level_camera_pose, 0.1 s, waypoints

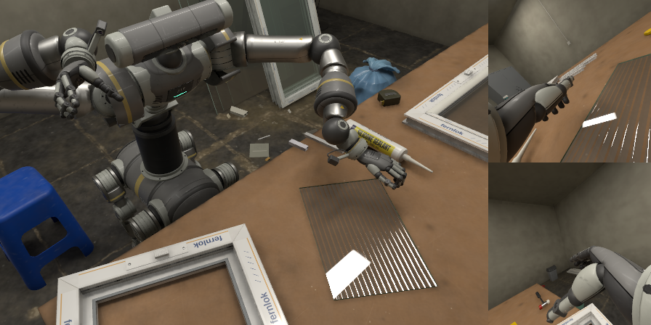R -285 360 596, 69 41 -59, -47 -37 -80, 81, tips 13 -10 103, 18 89 104, 3 90 105, -11 90 102, -24 88 86. L 333 762 741, 28 92 -27, -83 37 42, 0, tips 54 -80 67, 20 -67 89, 4 -71 93, -11 -66 89, -27 -58 77. Camera 1621, -4 66 75, 100 6 0
R429590399569541441453463420081t500500500i500500500m500500500r500500500l500500500 L583691435528592473417537542000t500500500i500500500m500500500r500500500l500500500

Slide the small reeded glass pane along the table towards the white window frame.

L584692436529593478414535537000t499498499i499499500m500499501
